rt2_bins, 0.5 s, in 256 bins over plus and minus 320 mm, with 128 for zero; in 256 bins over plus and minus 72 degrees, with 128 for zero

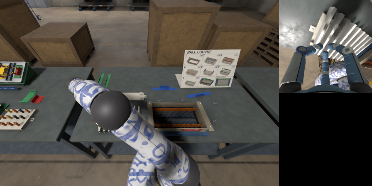R 365 395 959, 0 -20 -98, -2 -98 20, 16, tips 0 -16 146, 14 8 147, -14 8 147. Base. Head 0 49. Camera 18 152 1547, 66 0 -75, 0 -100 0

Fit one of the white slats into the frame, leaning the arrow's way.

0 128 130 128 127 129 130 226 128 128 128 128 128 128 128 128 128 128 128 128 128 128
